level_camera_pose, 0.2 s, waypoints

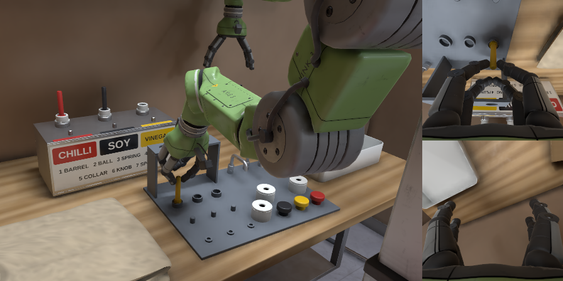R 74 244 1232, 0 100 0, -98 0 -22, 126, tips 18 -74 147, 18 74 147, -18 74 147, -18 -74 147. L -55 411 769, -23 90 37, -85 0 -53, 10, tips 18 14 147, 18 -12 147, -18 -6 147, -18 7 147. Base. Camera 501, 3 39 92, 100 -6 0
R518561558500600500402500478126t500500500i500500500m500500500r500500500 L486603442477590537415500447010t500500500i500500500m500500500r500500500 B500500500

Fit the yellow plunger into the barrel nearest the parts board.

R519561558 L486593442477590537415500447000t500491496i500513494m500516492r500486494
